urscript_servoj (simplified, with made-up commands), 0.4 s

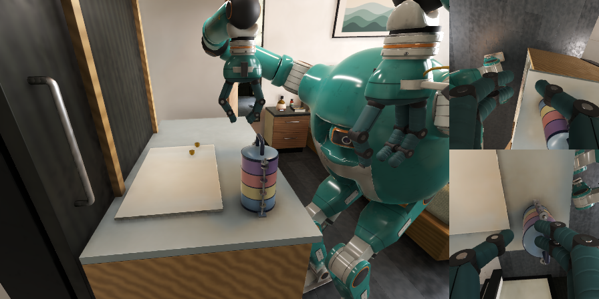R joints 142 62 -73 113 116 -97 -73, 426 -79 922, 1 0 -100, -93 38 -1, 26, tips 0 -22 146, 12 21 147, -12 21 147. L joints 128 91 -54 136 -55 102 70, 337 218 916, 0 1 -100, 98 -20 0, 27, tips 0 23 146, 12 -21 147, -12 -21 147. Torso joints 272. Base. Camera 694 406 1077, -37 -83 -41, -91 42 -2
right: servoj([2.4762, 1.0786, -1.2819, 1.9691, 2.0285, -1.6870, -1.2717])
right: rq_move(203)
right: set_thumb([0.000, -0.022, 0.146])
right: set_index([0.012, 0.021, 0.147])
right: set_middle([-0.012, 0.021, 0.147])
left: servoj([2.2324, 1.5843, -0.9354, 2.3760, -0.9554, 1.7837, 1.2132])
left: rq_move(201)
left: set_thumb([0.000, 0.023, 0.146])
left: set_index([0.012, -0.021, 0.147])
left: set_middle([-0.012, -0.021, 0.147])
set_torso([0.272])
set_base([0.000, 0.000, 0.0000])

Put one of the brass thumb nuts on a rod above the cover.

right: servoj([2.3580, 1.3338, -1.2984, 2.0528, 1.9612, -1.6756, -1.4278])
right: rq_move(202)
left: servoj([2.2319, 1.5833, -0.9360, 2.3761, -0.9564, 1.7840, 1.2141])
left: rq_move(199)
left: set_thumb([0.000, 0.023, 0.145])
